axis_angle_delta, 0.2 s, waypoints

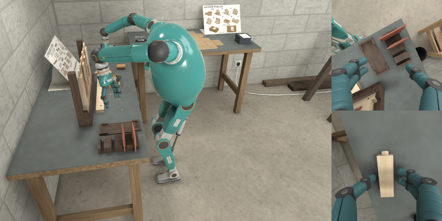R 412 -659 781, -1 -1 -100, 14 99 -1, 46, tips 0 -32 145, 12 31 146, -12 31 146. L 372 390 1004, -16 10 -98, 51 86 1, 84, tips 0 51 145, 12 -50 147, -12 -50 147. Base. Camera 325 1516 1703, -16 -81 -57, -98 19 1

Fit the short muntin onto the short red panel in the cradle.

right position: 0.0 0.0 0.0; gripper: 3.7; thumb: 0.0 0.4 0.0; index: 0.0 -0.4 0.0; middle: 0.0 -0.5 0.0
left position: 0.0 0.0 0.0; gripper: 8.4; thumb: 0.0 0.1 0.0; index: 0.0 -0.1 0.0; middle: 0.0 -0.1 0.0
base: 0.0 0.0 0.0
